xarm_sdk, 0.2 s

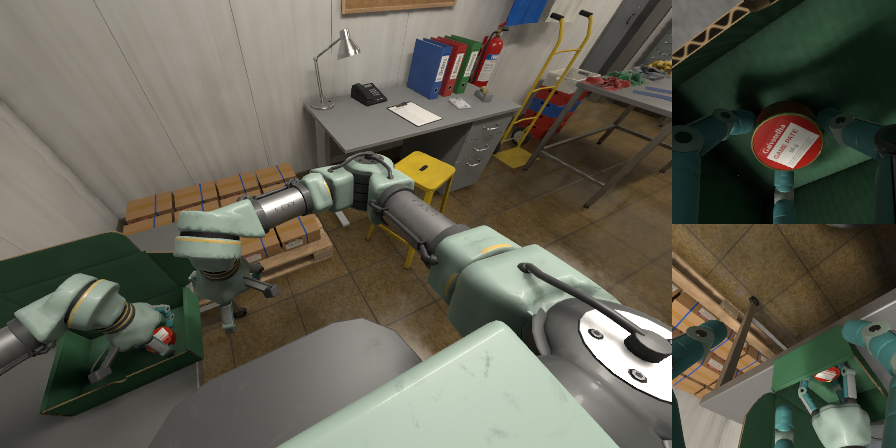R 395 75 164, 17 17 -97, -36 93 10, 104, tips 0 -59 146, 52 31 147, -51 30 147. L 441 277 25, 5 0 -100, 0 100 0, 57, tips 0 39 147, 30 -17 147, -31 -17 147. Base. Camera 98 -31 649, 60 -28 -75, -42 -91 0
right.set_servo_cartesian([395.2, 75.5, 163.6, 174.2, 12.7, -159.8])
right.set_gripper_position(620)
right.move_thumb(0.0, -59.4, 146.4)
right.move_index(52.1, 30.5, 146.5)
right.move_middle(-51.4, 30.2, 146.8)
left.set_servo_cartesian([441.4, 276.7, 25.0, 180.0, 2.9, 180.0])
left.set_gripper_position(340)
left.move_thumb(0.0, 39.2, 146.7)
left.move_index(29.9, -17.4, 146.7)
left.move_middle(-30.8, -17.5, 147.1)
base.move(0.0, 0.0, 0.0)

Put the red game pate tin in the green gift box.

right.set_servo_cartesian([395.1, 75.6, 163.7, 174.2, 12.7, -159.8])
right.set_gripper_position(621)
right.move_thumb(0.0, -59.5, 146.3)
right.move_index(51.9, 30.2, 146.5)
right.move_middle(-51.5, 30.2, 146.4)
left.set_servo_cartesian([441.3, 276.8, 25.0, 180.0, 2.9, 180.0])
left.set_gripper_position(508)
left.move_thumb(0.0, 54.2, 146.7)
left.move_index(44.9, -26.4, 146.7)
left.move_middle(-45.8, -26.5, 147.0)
